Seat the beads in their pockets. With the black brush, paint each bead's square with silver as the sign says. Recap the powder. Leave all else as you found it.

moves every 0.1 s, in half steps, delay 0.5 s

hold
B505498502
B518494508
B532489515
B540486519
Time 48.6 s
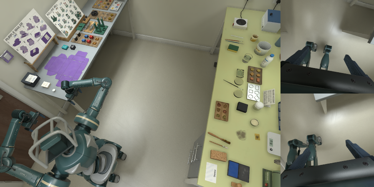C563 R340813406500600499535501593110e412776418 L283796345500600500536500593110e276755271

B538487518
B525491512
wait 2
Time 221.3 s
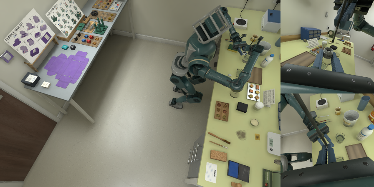C563 R706784487523571566594500467005e651774395 L708806493510506401400500490024e686791620

R472558414
R473558415
R472560416
R472560414
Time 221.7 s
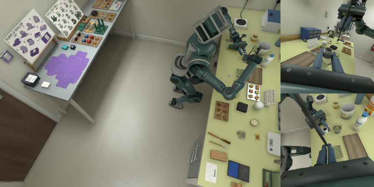C563 R699792466524571566594500467005e636782382 L708805493510506401400500490024e686791620

R472558414
R472558414
R473558412
R473556418499500502500
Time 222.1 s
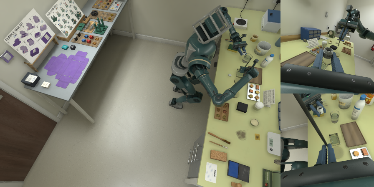C563 R693805448523571567594500467005e618790376 L708805493510506401400500490024e686791620

R478556431
R484552449
R491550470
R496546489
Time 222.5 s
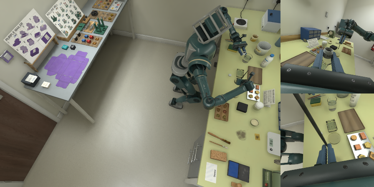C563 R686817429524571567594500467005e602793374 L708805493510506401400500490024e686791620

R500534500
R502520501
R500508500
R500502500
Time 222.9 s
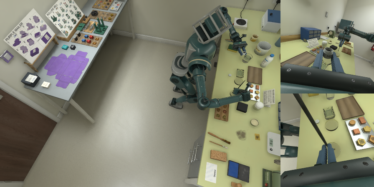C563 R683829417523571566594500467005e595794374 L708805492510506401400500490024e686791620

hold
hold
R507500498
R518500494
